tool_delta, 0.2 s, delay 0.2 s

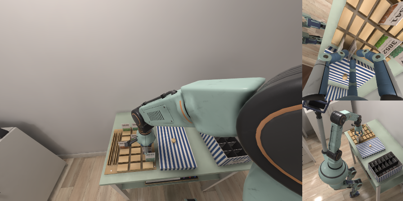R -26 536 261, 0 100 0, -7 0 100, 24, tips 0 -20 146, 17 10 147, -17 10 147. Base. Camera 622, 0 64 77, 100 0 0

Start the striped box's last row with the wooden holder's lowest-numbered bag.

R500500512500501500501t500500500i500500500m500500500 B500500500
